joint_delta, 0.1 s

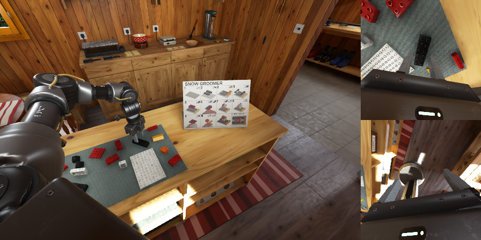R joints 136 41 -120 116 -78 31 159, 460 -305 381, 0 0 -100, 0 -100 0, 110. L joints 86 58 -111 83 -66 0 32, 502 503 68, 0 0 -100, 99 11 0, 41. Torso joints 788. Base. Head 28 42. Camera 124 39 691, 66 35 -67, 47 -88 0

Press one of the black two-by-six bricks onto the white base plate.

L495497499495505500498500 B500500500 E499500
